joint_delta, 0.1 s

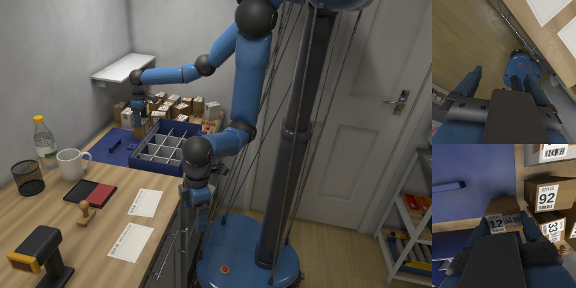R joints -11 33 49 0 -83 8, 610 -116 912, 0 -1 -100, 5 -100 1, 70. L joints 75 -6 119 0 -113 -40, 160 510 1000, 0 0 -100, 56 -83 0, 94. Torso joints 833. Base. Camera 11 1117 1639, 14 -83 -53, -98 -21 6

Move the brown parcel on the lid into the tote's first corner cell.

R498490546500464502498 L501500500500500499500 B500500500
